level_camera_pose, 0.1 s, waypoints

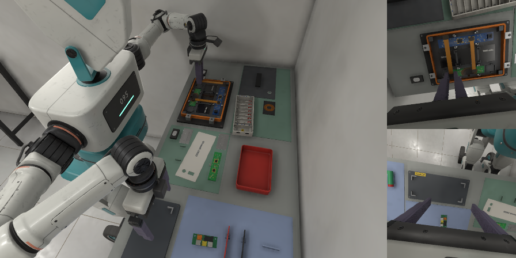R -137 612 255, 1 100 0, 25 -1 97, 128. L -12 651 881, -1 100 -1, -25 -1 -97, 15. Base. Camera 1519, -5 75 66, 100 6 0
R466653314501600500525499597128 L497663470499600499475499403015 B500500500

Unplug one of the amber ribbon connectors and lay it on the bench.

L500663476500600499475499403000
